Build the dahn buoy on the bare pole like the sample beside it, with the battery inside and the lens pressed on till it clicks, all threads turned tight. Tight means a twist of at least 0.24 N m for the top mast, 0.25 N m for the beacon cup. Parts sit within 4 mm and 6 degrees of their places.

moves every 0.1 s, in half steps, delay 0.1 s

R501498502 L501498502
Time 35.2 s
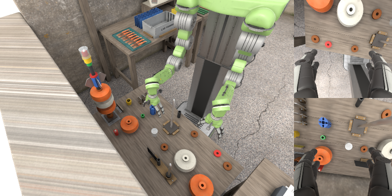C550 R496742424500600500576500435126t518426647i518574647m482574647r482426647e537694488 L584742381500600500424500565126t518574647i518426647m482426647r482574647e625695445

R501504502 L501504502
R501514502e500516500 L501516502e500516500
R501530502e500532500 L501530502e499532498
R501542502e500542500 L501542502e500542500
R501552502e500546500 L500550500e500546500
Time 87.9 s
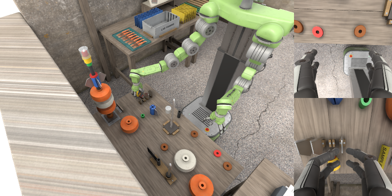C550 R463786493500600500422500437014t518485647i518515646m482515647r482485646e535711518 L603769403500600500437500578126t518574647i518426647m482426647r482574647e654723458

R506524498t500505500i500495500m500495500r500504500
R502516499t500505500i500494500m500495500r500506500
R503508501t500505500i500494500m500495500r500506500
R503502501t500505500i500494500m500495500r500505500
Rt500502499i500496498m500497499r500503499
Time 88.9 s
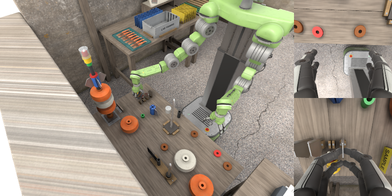C550 R463785493500600500424500435000t518493646i518507646m482505646r482494646e536712518 L602769403500600500437500578126t518574647i518426647m482426647r482574647e654723458

R517452489500432500500i500483492
R522458485500414500500
R525460482500406500500
R527462481500400500500
R527464481502400499500
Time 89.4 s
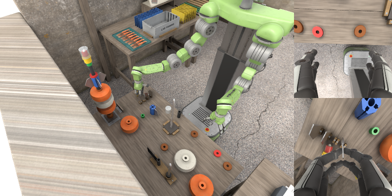C550 R469773489500600500492500400000t518493646i518507647m482505646r482494646e541713517 L603769403500600500437500578126t518574647i518426647m482426647r482574647e654723458

R527466481502400499500
R529468481500398500500
R529470481499398498500
R529472481499400498500
R528472483500400500500
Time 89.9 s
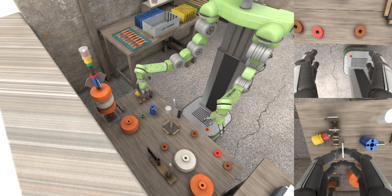C550 R476765484500600499575500434000t518493646i518507647m482505646r482494646e546711516 L603769403500600500437500578126t518574647i518426647m482426647r482574647e654723458

R530474483500398500500
R532476484502398499500
R532478484502400499500
R534480483500400500500
R535482485500398500500
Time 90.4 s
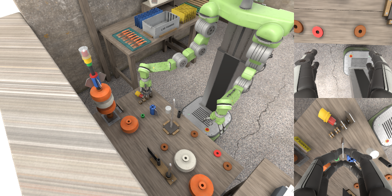C550 R484759479500600500597500522000t518494646i518507647m482505646r482494646e552709515 L603769403500600500437500578126t518574647i518426647m482426647r482574647e654723458

R538488486500398500500
R538492486500400500500
R539498485500400500500
R541502485500400500500
R542506487502398499500
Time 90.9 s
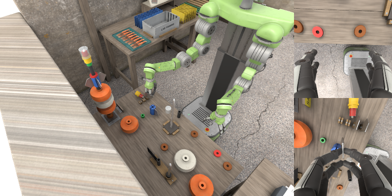C550 R494758475500600500539500592000t518493646i518507647m482505646r482494646e559707515 L603769403500600500437500578126t518574647i518426647m482426647r482574647e654723458

R542512487502398499500
R542518487499400498500
R540524487499402498500
R533526490500414500500
R521526492500432500500
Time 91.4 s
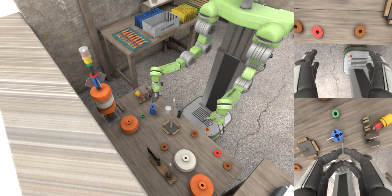C550 R505763471500600501452500588000t518494646i518507647m482505646r482494646e566707517 L603769403500600500437500578126t518574647i518426647m482426647r482574647e654723458

R509516497500460500500
R504506500
hold
R501498502
hold
hold
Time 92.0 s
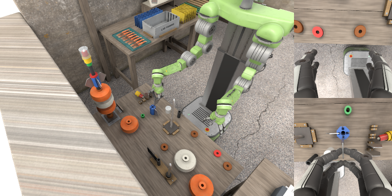C550 R506766471500600501437500578000t518494646i518507647m482505646r482494646e567708517 L603769403500600500437500578126t518574647i518426647m482426647r482574647e654723458

R499504503498498501500
R496508506498496501500
R498512505
R501514502
R500522500
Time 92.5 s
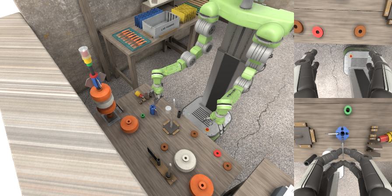C550 R505769471500600500436500577000t518494646i518507647m482505646r482494646e567709517 L603769403500600500437500578126t518574647i518426647m482426647r482574647e654723458

R500532500
R503548501
R501562502
R501562502
R501552502
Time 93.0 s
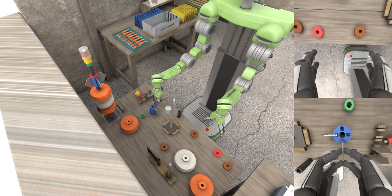C550 R505782471500600500436500577000t518493646i518507647m482505646r482494646e567714517 L603769403500600500437500578126t518574647i518426647m482426647r482574647e654723458

R502536499
R503522501
R501508502
hold
hold
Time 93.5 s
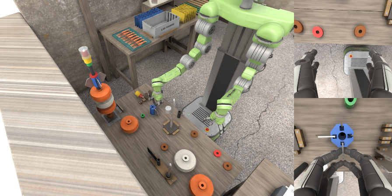C550 R505788471500600500436500577000t518494646i518507647m482505646r482494646e567716517 L603769403500600500437500578126t518574647i518426647m482426647r482574647e654723458

R502500499t500509496i500487494m500489495r500511495
R502502499t500503498i500495498m500496498r500504498
Rt500499500i500501500m500501500r500499500
R501498502t500499500i500501500m500501500r500499500
R501496502t500499500i500502500m500502500r500499500
R501492502t500498500i500502500m500502500r500498500
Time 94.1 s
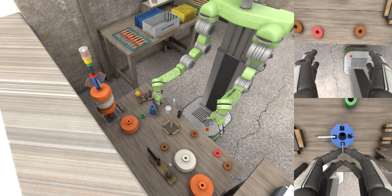C550 R505789471500600500436500577002t518492647i518509647m482507646r482492646e567716517 L603769403500600500437500578126t518574647i518426647m482426647r482574647e654723458

R501470502t500494500i500505500m500506500r500495500
R501446502500504500500t500493500i500506500m500507500r500493500
R500444504500534500500
R496456508500568500500m500504501
R490466514500588500500r500498501
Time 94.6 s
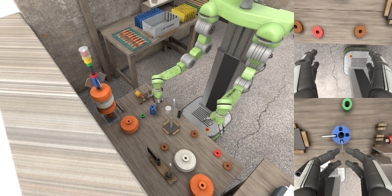C550 R505779472499600500450500587015t518484647i518515647m482514646r482486646e567713518 L603769403500600500437500578126t518574647i518426647m482426647r482574647e654723458

R486472520500596500500
R483476523500600500500m500501500r500499500
R483482523499602498500
R482488526501602497500
R481492528502600499500
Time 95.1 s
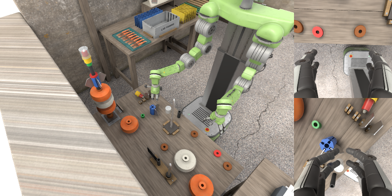C550 R500772477500600500538500592016t518484647i518516647m482516647r482484646e565714519 L603769403500600500437500578126t518574647i518426647m482426647r482574647e654723458

R479496529500600500500
R481500528500600500500
R481504528500602500500
R481506528501602502500
R481506528500602500500
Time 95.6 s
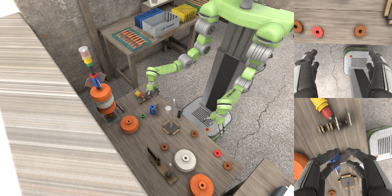C550 R495772485500600500597500523016t518484647i518516647m482516647r482484646e562718521 L603769403500600500437500578126t518574647i518426647m482426647r482574647e654723458

R481506528500600500500
R481506528500600500500
R483508528500600500500
R483510528500602500500
R481510528500602500500
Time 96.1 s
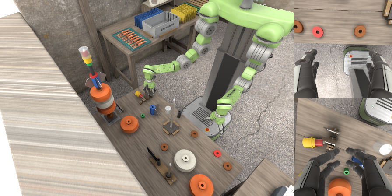C550 R489775492500600500575500434016t518484647i518516647m482516647r482484646e559721523 L603769403500600500437500578126t518574647i518426647m482426647r482574647e654723458

R481512530500600500500
R481512530500600500500
R481512528500600500500
R481514530500602500500
R481516530500602500500
